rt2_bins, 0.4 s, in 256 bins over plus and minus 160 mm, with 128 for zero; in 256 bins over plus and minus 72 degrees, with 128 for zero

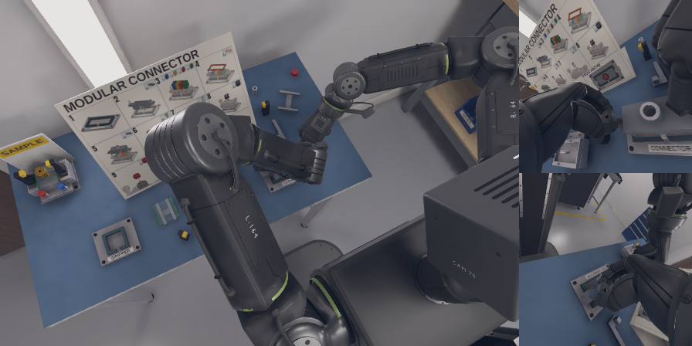R 403 -73 942, 0 -1 -100, -41 91 -1, 17, tips 12 25 104, 20 53 105, 6 56 105, -8 34 52, -18 33 47. L 406 59 942, 0 0 -100, -91 -42 0, 16, tips 15 -25 104, 20 -53 105, 4 -54 105, -8 -34 52, -18 -33 46. Base. Camera 151 245 1711, 30 -19 -94, -44 -90 4

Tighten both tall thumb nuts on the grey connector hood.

0 128 128 128 128 128 76 250 129 132 126 127 126 127 128 126 127 128 128 126 128 129 126 128 129 128 128 129 77 250 127 128 128 128 128 128 128 128 128 128 128 126 128 127 126 128 128 128
